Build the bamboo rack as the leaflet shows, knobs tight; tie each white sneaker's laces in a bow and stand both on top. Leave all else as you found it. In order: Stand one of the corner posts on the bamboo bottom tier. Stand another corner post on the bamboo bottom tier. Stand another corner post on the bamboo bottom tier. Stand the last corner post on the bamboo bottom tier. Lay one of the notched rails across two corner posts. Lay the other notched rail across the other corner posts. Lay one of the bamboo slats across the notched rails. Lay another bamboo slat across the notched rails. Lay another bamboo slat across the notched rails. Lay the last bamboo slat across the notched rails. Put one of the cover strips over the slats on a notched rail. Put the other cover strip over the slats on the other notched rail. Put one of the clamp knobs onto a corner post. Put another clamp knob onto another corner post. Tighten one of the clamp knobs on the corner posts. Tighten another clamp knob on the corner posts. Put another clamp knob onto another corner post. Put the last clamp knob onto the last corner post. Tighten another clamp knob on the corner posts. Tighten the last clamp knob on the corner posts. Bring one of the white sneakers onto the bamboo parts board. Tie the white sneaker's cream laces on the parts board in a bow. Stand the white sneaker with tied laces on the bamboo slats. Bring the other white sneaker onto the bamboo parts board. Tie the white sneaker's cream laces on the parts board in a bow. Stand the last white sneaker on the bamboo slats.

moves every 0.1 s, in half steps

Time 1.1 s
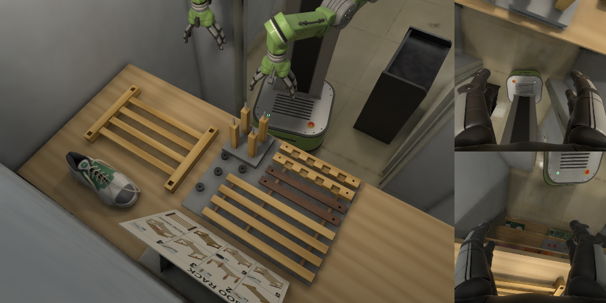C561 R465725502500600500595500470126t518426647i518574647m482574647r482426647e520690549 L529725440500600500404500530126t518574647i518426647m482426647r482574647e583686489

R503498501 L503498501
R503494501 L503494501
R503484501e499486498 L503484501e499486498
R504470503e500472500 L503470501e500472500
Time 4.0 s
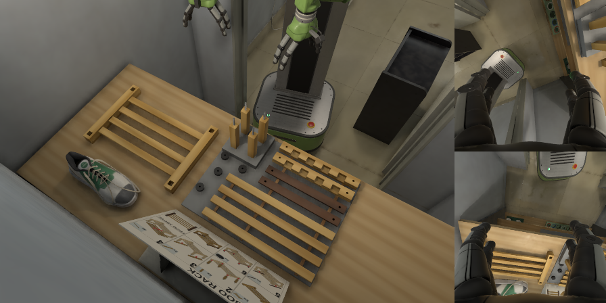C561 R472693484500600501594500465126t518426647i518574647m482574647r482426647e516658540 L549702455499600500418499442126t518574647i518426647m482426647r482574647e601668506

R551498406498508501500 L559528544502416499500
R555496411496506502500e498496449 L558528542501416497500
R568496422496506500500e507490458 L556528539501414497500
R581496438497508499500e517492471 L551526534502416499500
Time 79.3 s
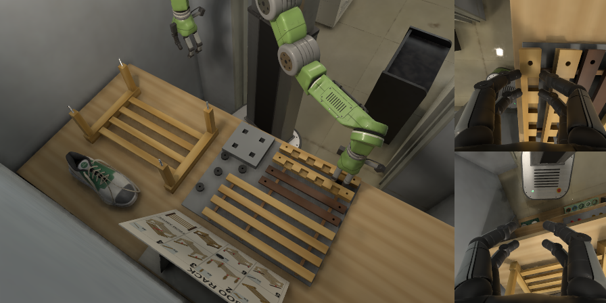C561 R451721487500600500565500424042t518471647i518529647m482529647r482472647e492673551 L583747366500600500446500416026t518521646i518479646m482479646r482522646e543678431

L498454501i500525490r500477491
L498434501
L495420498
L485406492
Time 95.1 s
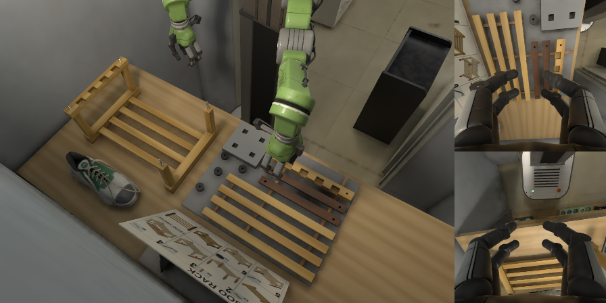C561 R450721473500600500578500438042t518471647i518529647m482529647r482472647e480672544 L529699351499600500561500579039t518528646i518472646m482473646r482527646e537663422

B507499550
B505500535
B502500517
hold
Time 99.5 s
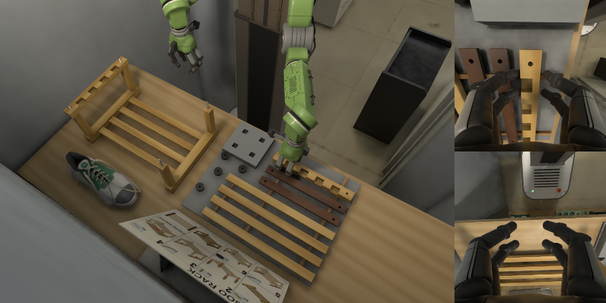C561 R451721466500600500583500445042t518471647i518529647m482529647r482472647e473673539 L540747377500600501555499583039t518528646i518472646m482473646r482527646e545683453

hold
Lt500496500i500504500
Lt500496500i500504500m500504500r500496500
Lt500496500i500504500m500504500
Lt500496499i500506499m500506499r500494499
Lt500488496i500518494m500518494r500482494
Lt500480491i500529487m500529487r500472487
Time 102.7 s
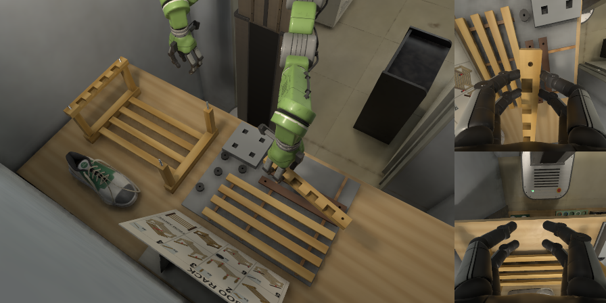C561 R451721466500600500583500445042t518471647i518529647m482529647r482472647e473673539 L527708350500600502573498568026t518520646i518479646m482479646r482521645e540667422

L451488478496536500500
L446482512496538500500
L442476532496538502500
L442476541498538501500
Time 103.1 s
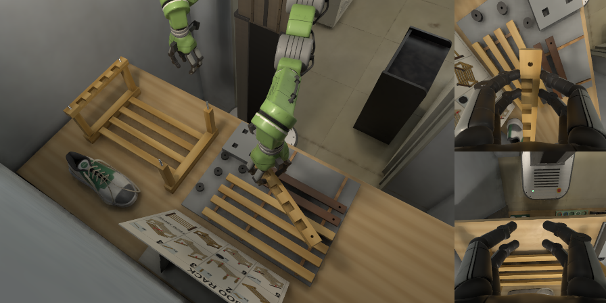C561 R451721466500600500583500445042t518471647i518529647m482529647r482472647e473673539 L516705350500600501589500546026t518520646i518479646m482479646r482521645e536665420

L444478540500538500500
L444478536500538500500
L445478533500538500500
L445480528500538500500
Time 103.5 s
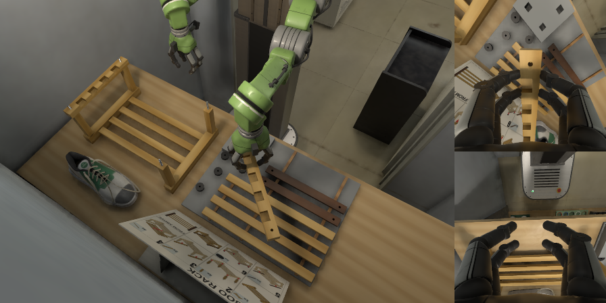C561 R451721466500600500583500445042t518471647i518529647m482529647r482472647e473673539 L506702357500600500597500523026t518520646i518479646m482479646r482521645e534662424

L446482526500538500500
L449484528500536500500
L452488534501536502500
L455492539501538502500
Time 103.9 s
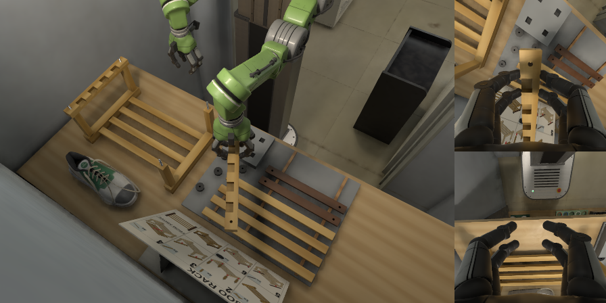C561 R451721466500600500583500445042t518471647i518529647m482529647r482472647e473673539 L493698364501600500600499493026t518520646i518479646m482479646r482521645e531659426

L459494543498538501500
L463496546500538500500
L464494548500538500500
L461496556501538502500
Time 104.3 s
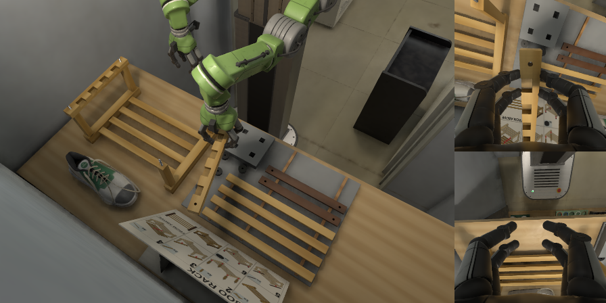C561 R451721466500600500583500445042t518471647i518529647m482529647r482472647e473673539 L485697373501600500594499465026t518520646i518479646m482479646r482521645e530658430

L460498566501536502500
L461502581500526500500
L465504590500516500500
L481504582501508502500
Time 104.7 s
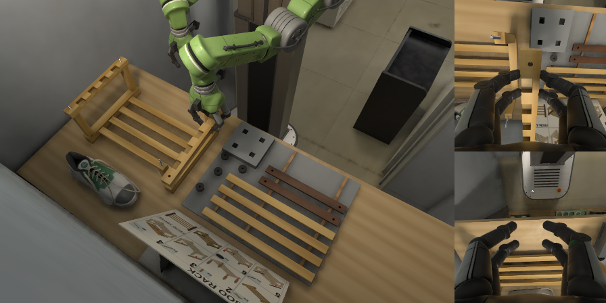C561 R451721466500600500583500445042t518471647i518529647m482529647r482472647e473673539 L477698389501600500585499447026t518520646i518479646m482479646r482521645e532659437

L496504563
L502502535
hold
hold
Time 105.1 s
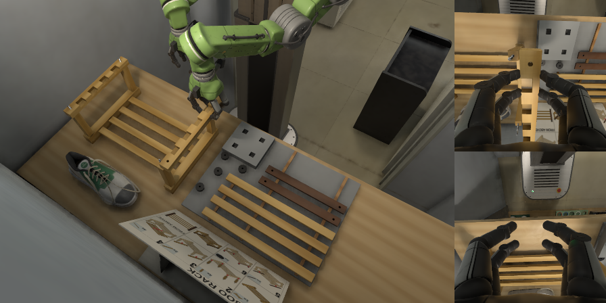C561 R451721467500600500583500445042t518471647i518529647m482529647r482472647e473673539 L476698398500600500584500446026t518520646i518479646m482479646r482521645e535661440

hold
L485502510498500501500
L470506520
L461508525496500502500
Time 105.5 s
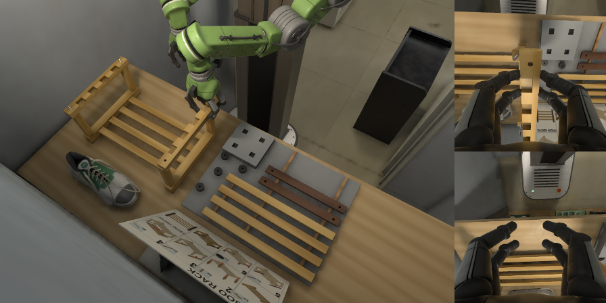C561 R451721466500600500583500445042t518471647i518529647m482529647r482472647e473673539 L473699400500600500584500446026t518520646i518479646m482479646r482521645e534661440

L461508525
L470510520
L483512511499498503500
L494514505
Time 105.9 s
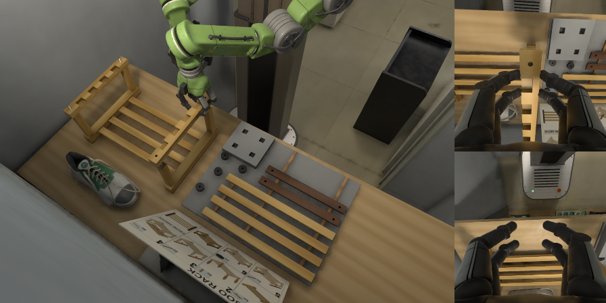C561 R451721467500600500583500445042t518471647i518529647m482529647r482472647e473673539 L467701404500600499584499446026t518520646i518479646m482479646r482521645e531664440

L501514502
L503508501
Li500527488m500527487
L500500500498500501500
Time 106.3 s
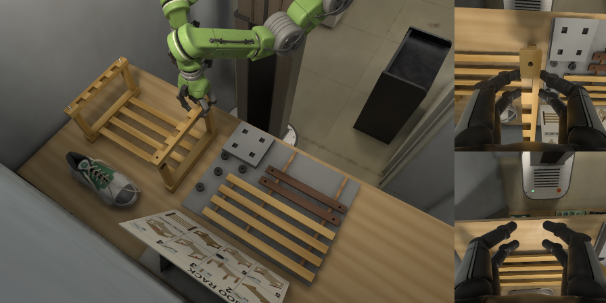C561 R451721466500600500583500445042t518471647i518529647m482529647r482472647e473673539 L467704404499600499585500447026t518521646i518479646m482479646r482521645e531666440

hold
hold
L501506502t500482493i500527488m500528488r500473489
L501518502
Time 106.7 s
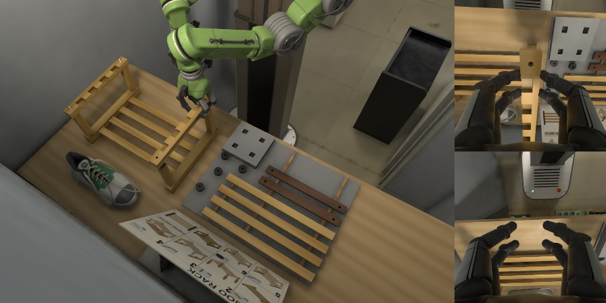C561 R451721466500600500583500445042t518471647i518529647m482529647r482472647e473673539 L466704404499600498585500447026t518521646i518479646m482479646r482521645e531667440

L501524502
L500524500
L500522500
L501520502
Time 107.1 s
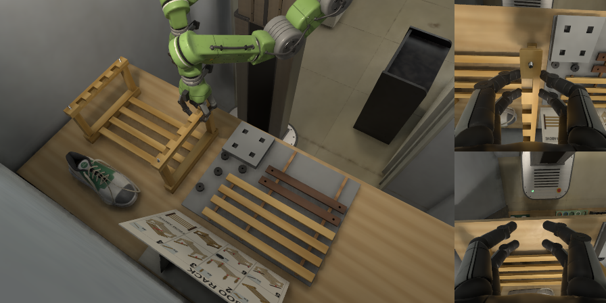C561 R451721466500600500583500445042t518471647i518529647m482529647r482472647e473673539 L467710404499600498585500447026t518521646i518479646m482479646r482521646e531670440

L501514502
hold
hold
hold
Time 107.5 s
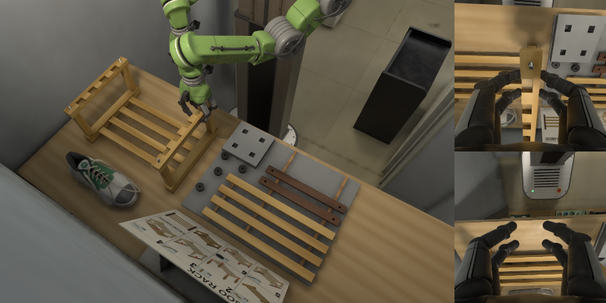C561 R451721467500600500583500445042t518471647i518529647m482529647r482472647e473673539 L467710404499600498585500447026t518521646i518479645m482479646r482521646e531670440

Lt500486495i500521492m500521491r500479492
Lt500495499i500507498m500508498r500493498
Lt500501500i500499500m500499500r500501500
Lt500501500i500499500m500499500
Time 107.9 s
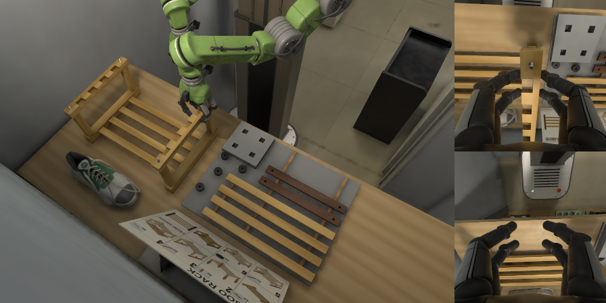C561 R451721467500600500583500445042t518471647i518529647m482529647r482472647e473673539 L466710404499600498585500447028t518522646i518478646m482478646r482523646e531670440

Lt500501500i500498500m500498500r500501500
Lt500501500i500498500m500498500r500501500
Lt500503500i500497500m500497500r500503500
hold
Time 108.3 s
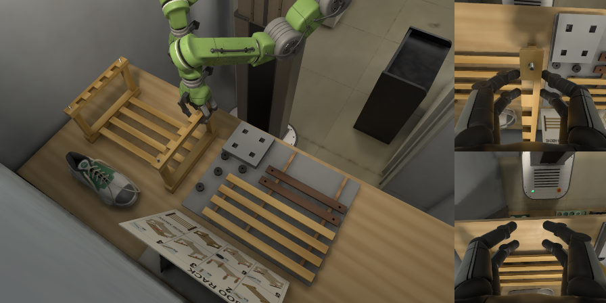C561 R451721466500600500583500445042t518471647i518529647m482529647r482472647e473673539 L466712404499600498585500447033t518525646i518476646m482476646r482525646e532671440

hold
hold
Lt500499500r500499500
Lr500499500
L501498502
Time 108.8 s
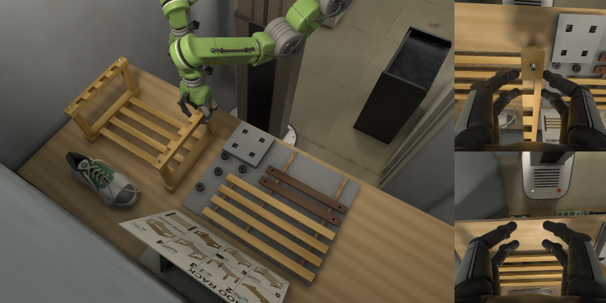C561 R451721466500600500583500445042t518471647i518529647m482529647r482472647e473673539 L466712404499600498585500447036t518526646i518474646m482474646r482526646e532671440

L501492502
L501484502
L502472499
L501460497500502500500
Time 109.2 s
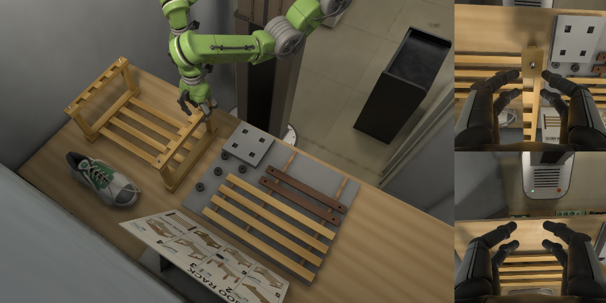C561 R451721466500600500583500445042t518471647i518529647m482529647r482472647e473673539 L466708404499600498585500447036t518526646i518474646m482474646r482526646e532669440

L503452485500508500500
L510452468502518499500t500501500i500499500m500499500r500501500
L530468440501534497500t500502500m500498500r500502500
L551488420499546498500i500498500
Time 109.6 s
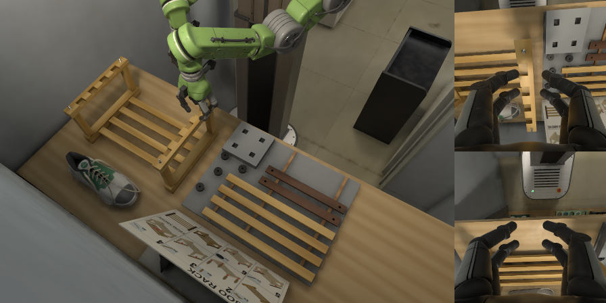C561 R451721467500600500583500445042t518471647i518529647m482529647r482472647e473673539 L469699397499600498577500436037t518526646i518474646m482473646r482526646e530662438

L563498409500552500500i500499501r500501501
L567500407499554498500i500499501e505496475
L569500411499554498500
L570500414499552498500e504496469
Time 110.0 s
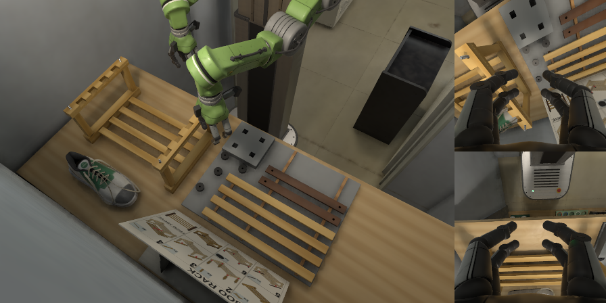C561 R451721466500600500583500445042t518471647i518529647m482529647r482472647e473674539 L482700377499600499546500411040t518528646i518472647m482472646r482528647e532660433

L575498419499552498500m500500501e507492469
L581500422499554498500e509498469
Re501492502 L587500428499554498500e506502481
L589506434499554498500
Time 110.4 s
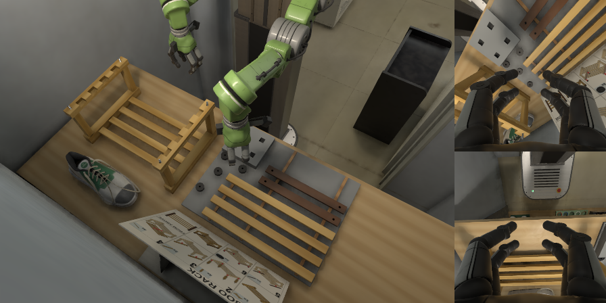C561 R451721466500600500583500445042t518471647i518529647m482529647r482472647e473673539 L496700362498600500514501401040t518528646i518472647m482472647r482528647e533659426

L587522442499552498500
L582544449499550498500
L571566459496544497500
L559584467497538499500
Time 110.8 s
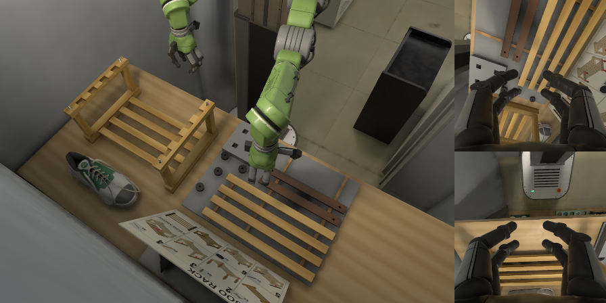C561 R451721466500600500583500445042t518471647i518529647m482529647r482472647e473673539 L515708349499600501474500404040t518528646i518472647m482472647r482528647e537660421

L551594472499534498500
L548594471499532498500
L543586474497530499500
L535572480496524500500
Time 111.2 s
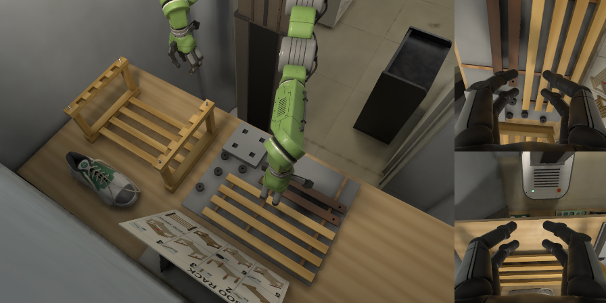C561 R451721466500600500583500445042t518471647i518529647m482529647r482472647e473673539 L525727342500600502452501413040t518528646i518472647m482472647r482528647e539667417

L520542490497514499500
L506514499
hold
hold
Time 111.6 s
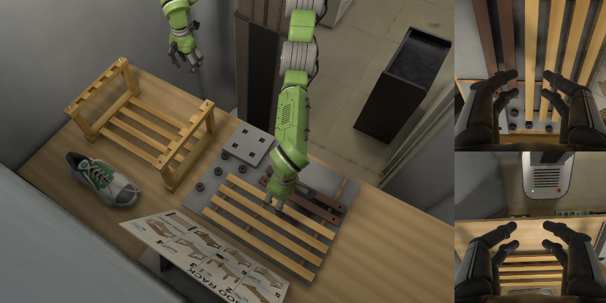C561 R451721466500600500583500445042t518471647i518529647m482529647r482472647e473673539 L528733341500600501446501416040t518528646i518472647m482472647r482528647e539668417

L499500503498500501500
hold
L501512502
L497534504
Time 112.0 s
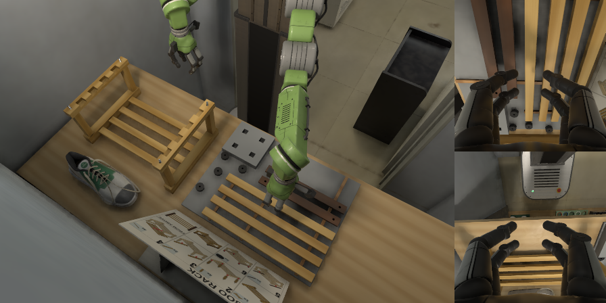C561 R451721466500600500583500445042t518471647i518529647m482529647r482472647e473673539 L528734341500600500446500416040t518528646i518472647m482472647r482528647e540669417

L497552506
L497560506498502501500
L497556504
L499548503
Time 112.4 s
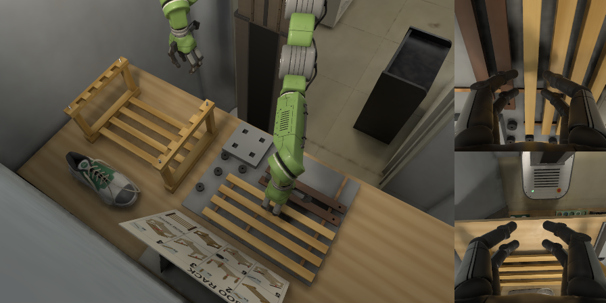C561 R451721466500600500583500445042t518471647i518529647m482529647r482472647e473673539 L527745342499600500446500416040t518528646i518472647m482472647r482528647e539673417

L501534502
L501514502
Lr500501500
hold
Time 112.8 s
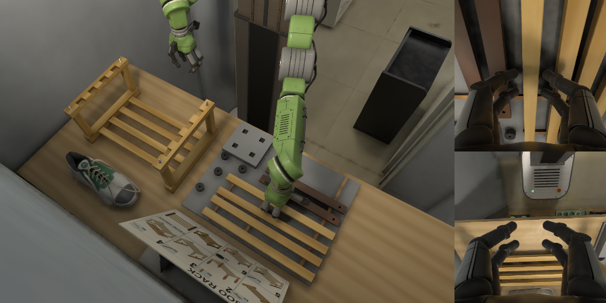C561 R451721466500600500583500445042t518471647i518529647m482529647r482472647e473673539 L527750342499600500446499416039t518528646i518472647m482472647r482527647e539674417

hold
hold
Lt500498501i500503500m500504500r500497500
Lt500492501i500509500m500506500r500491500
Lt500490500i500505500r500495500
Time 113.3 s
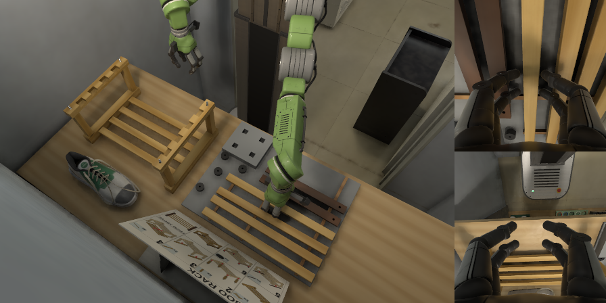C561 R451721466500600500583500445042t518471647i518529647m482529647r482472647e473673539 L527750342499600500446499416030t518523647i518477647m482476647r482523647e539674417

Lt500494500i500505500m500506500r500494500
Lt500496500i500505500m500506500r500495500
Lt500492497i500513496m500512496r500487496
Lt500484493i500523490m500522490r500478490
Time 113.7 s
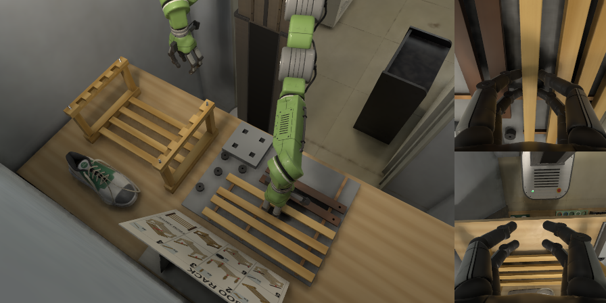C561 R451721466500600500583500445042t518471647i518529647m482529647r482472647e473673539 L527750342499600500446499416022t518518647i518481647m482481647r482519647e539674417

Lt500482492i500525489m500524489r500476489
L500494500t500486494i500520492m500519492r500480492
L501476502t500487495m500518493r500482493
L499454503t500488495i500518493m500517493r500483493
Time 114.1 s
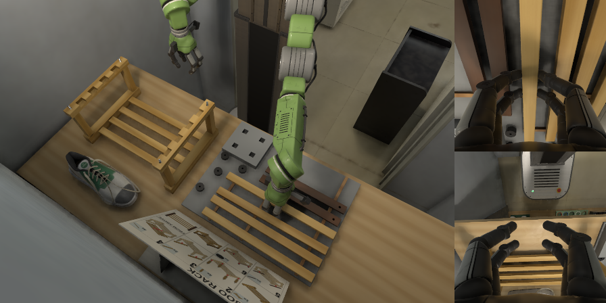C561 R451721466500600500583500445042t518471647i518529647m482529647r482472647e473673539 L527747342499600499446499416020t518517646i518481646m482481646r482518646e539674417

L497436504
L496426505m500516493
L486412507m500517493
L476402510502500499500
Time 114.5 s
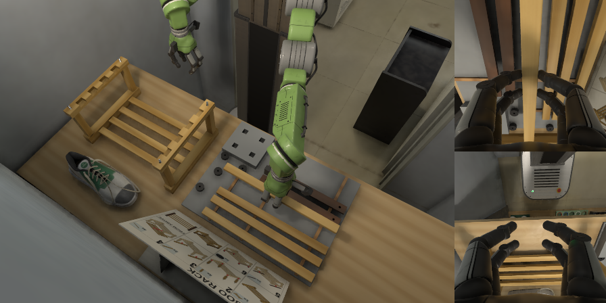C561 R451721466500600500583500445042t518471647i518529647m482529647r482472647e473673539 L525731343499600499446499416021t518517646i518481646m482481646r482518646e539670419

L471394513
L469394514t500487495i500519492m500518493r500482493
L464398517
L454406519
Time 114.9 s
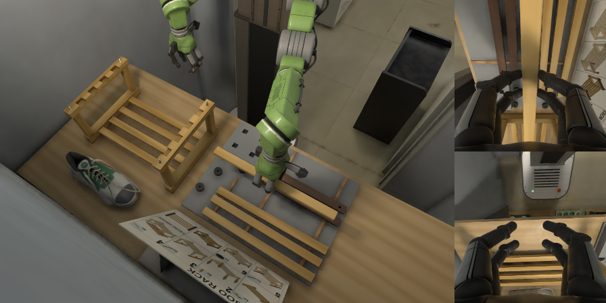C561 R451721466500600500583500445042t518471647i518529647m482529647r482472647e473673539 L518709346500600499445499416021t518517646i518481646m482481646r482518646e537662420

L431432529
L411458537
L400480542
L399490543
